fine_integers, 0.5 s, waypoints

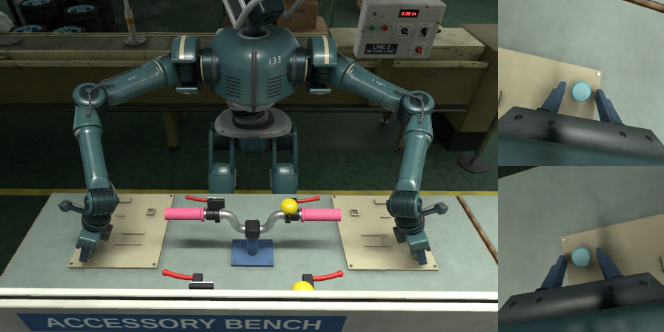R 524 -466 841, 0 -43 -90, -100 0 0, 56. L 528 457 839, 0 43 -90, 100 -1 0, 56. Base. Camera 1116 -10 1654, -76 0 -65, 0 100 0
52380,-46605,84106,19783,-19730,4445,5551,52807,45739,83929,-19805,-19649,-4498,5551,0,0,0

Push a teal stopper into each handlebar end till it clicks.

52390,-46614,84091,19783,-19735,4441,680,52798,45724,83951,-19806,-19648,-4495,590,-1,-13,-4
